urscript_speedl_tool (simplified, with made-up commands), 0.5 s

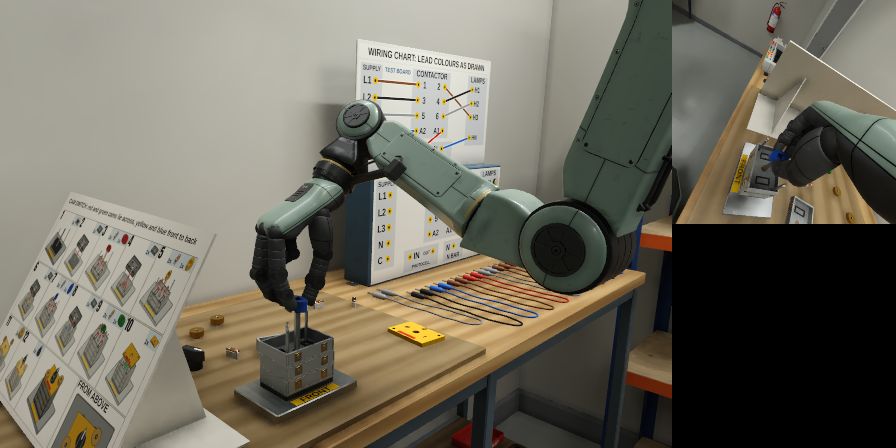R -49 241 730, 3 100 -7, -88 -1 -47, 13, tips 19 40 148, 30 71 151, 8 72 148, -13 51 67. Base. Camera 399, 0 19 98, 100 -2 0

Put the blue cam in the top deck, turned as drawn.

speedl(in_tool([-0.004, 0.001, 0.014, -0.03, 0.04, -0.02]), a=5)
rq_move(255)
set_thumb([0.000, 0.000, 0.000])
set_index([0.000, 0.000, 0.000])
set_middle([0.000, 0.000, 0.000])
set_ring([0.000, 0.000, 0.000])
set_base([0.000, 0.000, 0.000])
